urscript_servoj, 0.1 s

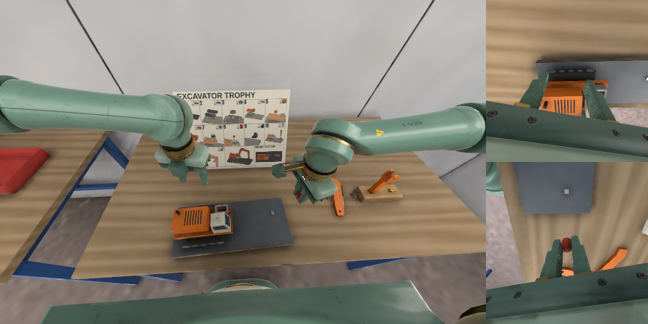R joints 99 48 -105 133 -127 95 -49, 345 -177 139, 1 -1 -100, 96 27 1, 15. L joints 107 35 -107 119 119 -91 98, 396 121 167, 0 0 -100, -20 -98 1, 55. Torso joints 344. Base. Camera 140 -4 554, 63 -3 -78, -5 -100 0
servoj([1.7328, 0.8362, -1.8387, 2.3183, -2.2158, 1.6570, -0.8498]) # right
rq_move(221) # right
servoj([1.8626, 0.6022, -1.8669, 2.0691, 2.0785, -1.5814, 1.7046]) # left
rq_move(128) # left
set_torso([0.344])
set_base([0.000, 0.000, 0.0000])

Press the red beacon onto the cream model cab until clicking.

servoj([1.7444, 0.6361, -1.7766, 2.3040, -2.1642, 1.6896, -0.8266]) # right
rq_move(255) # right
servoj([1.8642, 0.6288, -1.9044, 1.9889, 2.0699, -1.5474, 1.8424]) # left
rq_move(112) # left
set_base([0.000, 0.000, -0.0001])
